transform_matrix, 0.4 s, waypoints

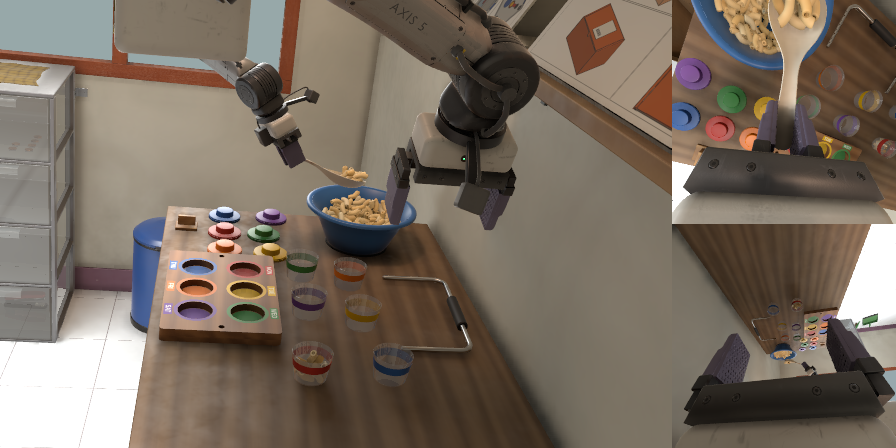R 255 -507 472, 2 31 -95, -100 7 0, 94. L 279 344 228, 50 -2 -86, 17 -98 12, 18. Base. Camera -78 -1245 775, 26 88 -39, 96 -23 13
right matrix: -0.068 -0.997 0.018 0.255 -0.948 0.071 0.309 -0.507 -0.310 0.004 -0.951 0.472; gripper: 0.094
left matrix: 0.848 0.165 0.504 0.279 0.203 -0.979 -0.020 0.344 0.490 0.119 -0.864 0.228; gripper: 0.018
base: 0.000 0.000 0.000

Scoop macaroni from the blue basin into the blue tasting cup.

right matrix: -0.068 -0.997 0.019 0.255 -0.948 0.071 0.309 -0.507 -0.310 0.003 -0.951 0.472
left matrix: 0.847 0.165 0.506 0.280 0.203 -0.979 -0.020 0.344 0.492 0.119 -0.862 0.229; gripper: 0.000
